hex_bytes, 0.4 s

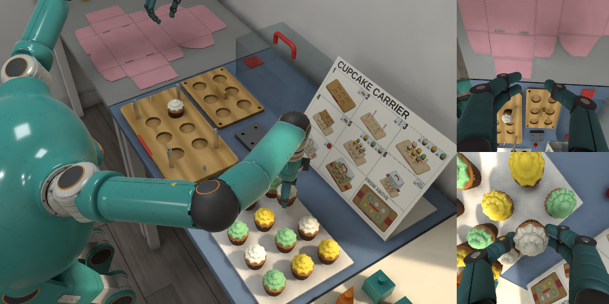R 141 958 762, 1 100 1, 23 -1 97, 45, tips 0 -35 145, 12 27 147, -12 27 147. L -224 843 1431, -1 100 0, 86 1 52, 37, tips 0 28 146, 12 -26 147, -12 -26 147. Base. Camera 1044, -1 73 69, 100 1 0

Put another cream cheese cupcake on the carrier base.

B7E9E36457FD8157E4C5C800800800800800800800800800800800800800800800B54800800800800800800800800800800800800
